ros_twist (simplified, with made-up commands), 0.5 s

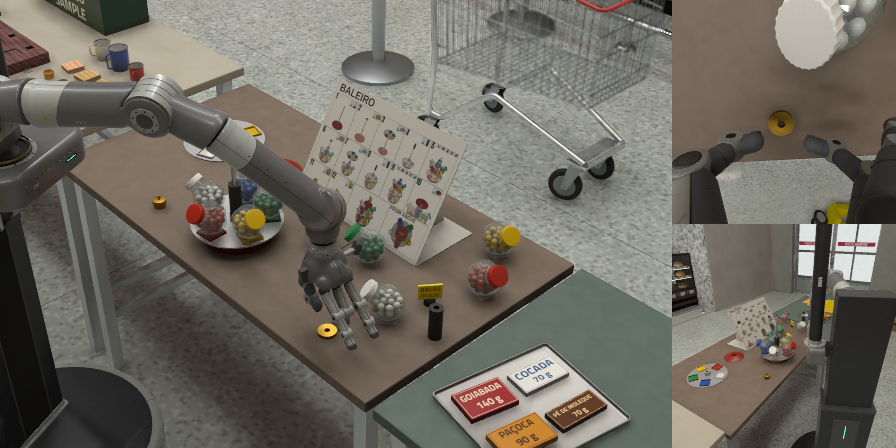R 775 121 55, 4 -3 -100, 88 -48 5, 48, tips 0 -37 160, 30 124 157, 0 35 161, -30 124 157. Base. Camera 1481 -1409 1493, -33 75 -58, 92 40 -1

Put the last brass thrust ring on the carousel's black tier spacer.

twist: {linear: {x: -0.001, y: 0.002, z: -0.018}, angular: {x: 0.00, y: 0.00, z: 0.00}}
gripper: {position: 0.050}
thumb: {thumb_x: 0.000, thumb_y: 0.000, thumb_z: -0.003}
index: {index_x: 0.000, index_y: 0.000, index_z: 0.000}
middle: {middle_x: 0.000, middle_y: 0.000, middle_z: 0.000}
ring: {ring_x: 0.000, ring_y: 0.000, ring_z: 0.000}
cmd_vel: {linear: {x: 0.000, y: 0.000}, angular: {z: 0.000}}
